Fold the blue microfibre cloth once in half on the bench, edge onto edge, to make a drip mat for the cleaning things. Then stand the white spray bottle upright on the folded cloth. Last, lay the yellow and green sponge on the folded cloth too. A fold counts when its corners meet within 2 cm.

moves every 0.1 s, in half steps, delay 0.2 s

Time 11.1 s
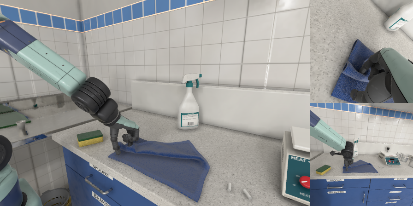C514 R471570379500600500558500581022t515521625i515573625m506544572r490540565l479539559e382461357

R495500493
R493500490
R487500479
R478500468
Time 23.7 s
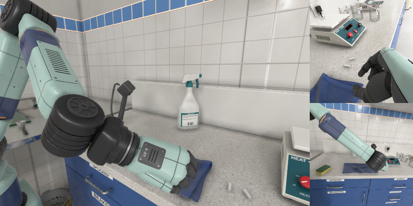C514 R512554329537571560587495451006t516532622i516563623m506544573r490541565l479539559e414470369

R458502550476462495500e458482488
R458502549474462496500e455482487
R458502550475460498500e456484488
R458502550475460498500t500499500
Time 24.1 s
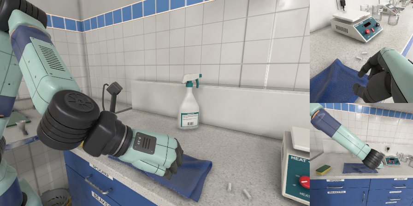C514 R505555337526578557595488473009t515530624i515564625m506544574r490540566l478539559e408467368

R458502550477460497500i500501500
R458502550477462497500
R458502549477462497500
R457502551476462495500
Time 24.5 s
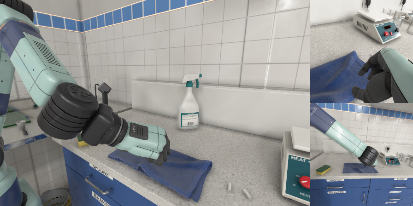C514 R498555345515586549599484497014t515526625i515567625m506544574r490540566l478539559e400465366

R457504551476460495500
R457504551475460498500
R458504550475460498500e447488447
R459504548475462498500
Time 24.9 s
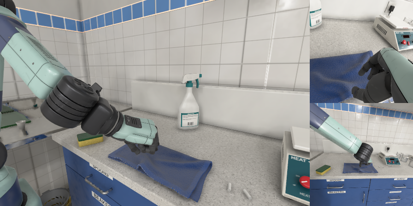C514 R491556353508591540596483521014t515526624i515567625m506544574r490540566l478539559e391462361

R461508547476462495500
R462514544476462495500
R462520542476460495500
R463524540475460498500
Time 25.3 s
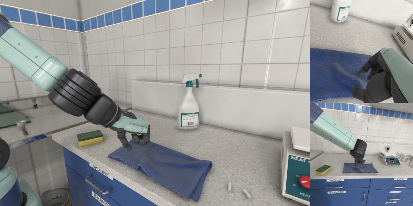C514 R483557361502596527588486545014t515526624i515567625m506544574r490540566l478539559e383460352

R464526539475462498500
R466526536477464497500
R468524533479466496500
R472520527483472496500
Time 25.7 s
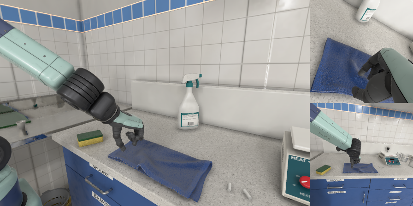C514 R477561368499599513575492565014t515526624i515567625m506544574r490540566l478539559e380460347

R481516521486478497500
hold
R494504507
hold
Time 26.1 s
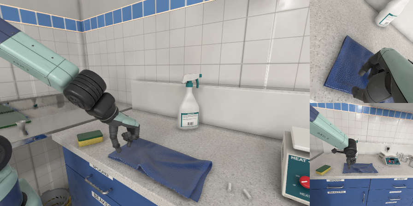C514 R473565372500600502563499578014t515526624i515567625m506544574r490540566l478539559e379460346

hold
R500500500
hold
R507508495
